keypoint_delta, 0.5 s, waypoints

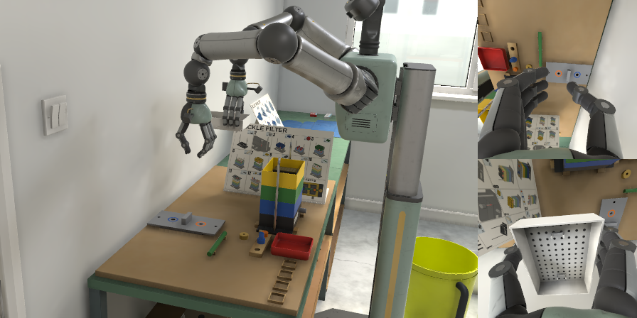R 6 386 1790, 0 100 0, -27 0 -96, 114, tips 0 -65 147, 23 67 148, 0 67 147, -23 67 147. L -116 410 1421, 0 100 0, -96 0 28, 30, tips 0 25 145, 23 -23 147, 0 -23 147, -23 -23 146. Base. Camera 739, 1 29 96, 100 -4 0

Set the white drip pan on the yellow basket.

R509496497495500487502500515t500543500i500475503m500475503r500475503 L507496497498501502506500499t500499499i500500500m500499500r500500500 B425503499
